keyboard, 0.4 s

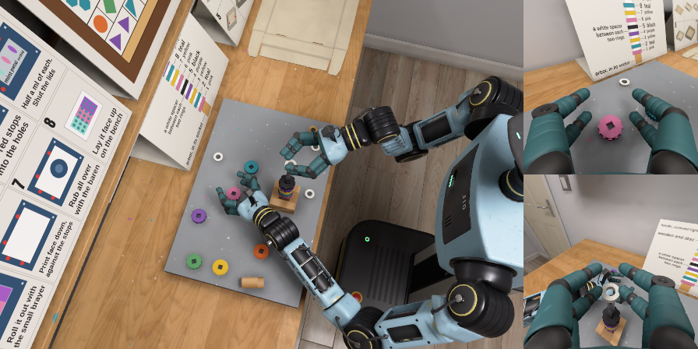R 80 963 424, -90 37 -24, -26 0 97, 21, tips 19 -19 131, 19 18 131, -19 19 131, -19 -19 131. L -67 1184 442, -60 38 71, 76 -1 65, 56, tips 19 36 131, 19 -36 131, -19 -36 131, -19 35 131. Base. Camera 1264, 1 93 38, 100 -1 0

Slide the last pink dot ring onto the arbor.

R> a1 f25 L> f7 x26 thumb 0 -15 -2 index 0 21 -3 middle 0 20 -3 ring 0 -20 -3
